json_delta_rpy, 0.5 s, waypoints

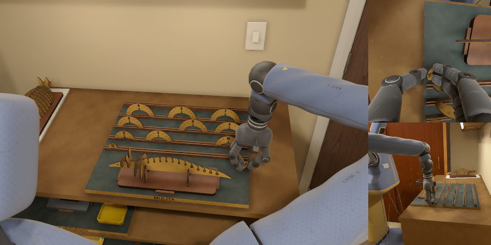R 663 -365 39, -1 11 -99, 3 99 10, 11, tips 0 -17 176, 15 17 177, -15 16 177. Base. Camera -147 -307 905, 75 13 -65, 14 -99 -4

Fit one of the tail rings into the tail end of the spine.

{"arm": {"position": {"x": 0.6, "y": -0.1, "z": 1.4}, "rotation": {"roll": -2.7, "pitch": 0.2, "yaw": 0.7}, "grip": 0.00, "thumb": {"thumb_x": 0.0, "thumb_y": 11.6, "thumb_z": -4.1}, "index": {"index_x": 0.0, "index_y": -8.8, "index_z": -2.5}, "middle": {"middle_x": 0.0, "middle_y": -9.3, "middle_z": -2.5}}, "base": {"forward": -0.1, "left": 0.0, "turn_left": 0.0}}
